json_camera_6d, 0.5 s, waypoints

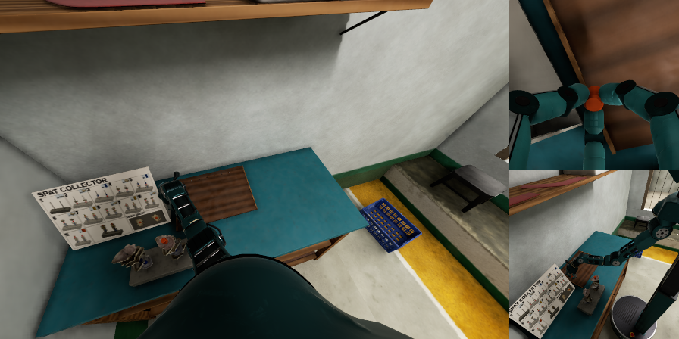R -387 161 847, -11 53 84, 81 54 -24, 12, tips 0 -14 151, 12 7 151, -12 7 151. Base. Camera 828, 0 -64 -77
{"arm": {"position": [-0.387, 0.161, 0.847], "rotation": [0.582, -0.651, 0.488, 0.806, 0.543, -0.237], "gripper": 0.012, "thumb": [0.000, -0.014, 0.151], "index": [0.012, 0.007, 0.151], "middle": [-0.012, 0.007, 0.151]}, "base": [0.000, 0.000, 0.000]}

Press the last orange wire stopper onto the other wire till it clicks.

{"arm": {"position": [-0.383, 0.165, 0.818], "rotation": [0.560, -0.663, 0.497, 0.822, 0.523, -0.227], "gripper": 0.001, "thumb": [0.000, 0.005, 0.140], "index": [-0.013, -0.008, 0.132], "middle": [0.012, -0.007, 0.133]}, "base": [0.000, 0.000, 0.000]}
